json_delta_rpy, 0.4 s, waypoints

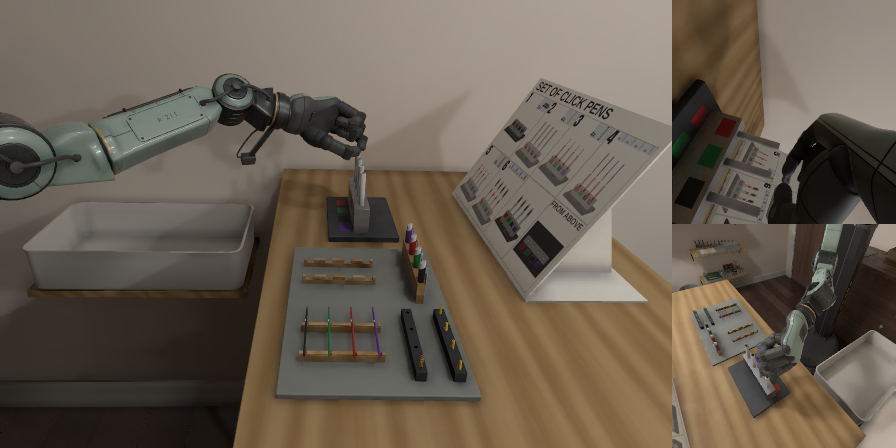R 789 265 961, 78 -49 -39, 57 82 10, 3, tips 22 40 129, 24 73 130, 8 52 88, -13 48 79. Camera 544 -578 1225, 20 88 -43, 98 -21 3

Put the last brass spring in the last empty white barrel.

{"arm": {"position": {"x": -12.9, "y": -139.0, "z": 9.2}, "rotation": {"roll": 2.8, "pitch": 3.7, "yaw": -2.7}, "thumb": {"thumb_x": 0.0, "thumb_y": 0.2, "thumb_z": 0.0}, "index": {"index_x": -0.1, "index_y": -0.1, "index_z": -0.2}, "middle": {"middle_x": 0.0, "middle_y": -0.1, "middle_z": 2.0}, "ring": {"ring_x": 0.0, "ring_y": 0.0, "ring_z": 0.2}}}
